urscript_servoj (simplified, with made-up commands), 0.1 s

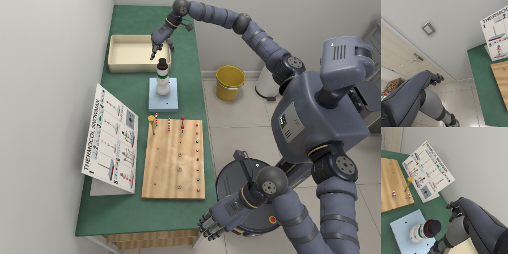R joints 97 68 -79 76 99 -73 -18, 592 -445 306, 0 -1 -100, 90 44 0, 70, tips 15 -12 123, 16 103 125, 6 44 77, -10 40 66, -22 39 60. L joints 98 69 -66 124 73 -104 70, 462 316 349, 0 0 -100, -92 -38 0, 96, tips 15 12 123, 21 -106 124, 4 -106 125, -13 -107 122, -28 -104 102. Torso joints 687. Base. Camera 619 469 1090, -12 -53 -84, -99 11 7
right: servoj([1.6885, 1.1891, -1.3729, 1.3290, 1.7324, -1.2655, -0.3211])
right: rq_move(68)
right: set_thumb([0.015, -0.012, 0.123])
right: set_index([0.016, 0.103, 0.125])
right: set_middle([0.006, 0.044, 0.077])
right: set_ring([-0.010, 0.040, 0.066])
right: set_little([-0.022, 0.039, 0.060])
left: servoj([1.7060, 1.1983, -1.1547, 2.1642, 1.2769, -1.8220, 1.2222])
left: rq_move(0)
left: set_thumb([0.015, 0.012, 0.123])
left: set_index([0.021, -0.106, 0.124])
left: set_middle([0.004, -0.106, 0.125])
left: set_ring([-0.013, -0.107, 0.122])
left: set_little([-0.028, -0.104, 0.102])
set_torso([0.687])
set_base([0.000, 0.000, 0.0000])

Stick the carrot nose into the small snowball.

right: set_thumb([0.016, -0.012, 0.123])
right: set_index([0.016, 0.106, 0.124])
right: set_middle([0.007, 0.043, 0.074])
right: set_little([-0.021, 0.039, 0.060])
